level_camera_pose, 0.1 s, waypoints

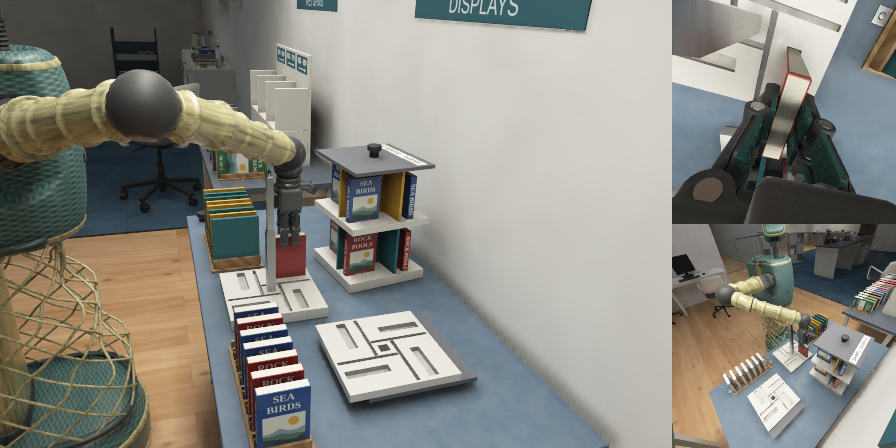R -106 575 1254, 0 100 1, -31 -1 95, 20. Base. Camera 725, 1 39 92, 100 -4 0
R474644564500600501469499595020 B500500500

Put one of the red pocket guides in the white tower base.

R473644564500600501469499595029
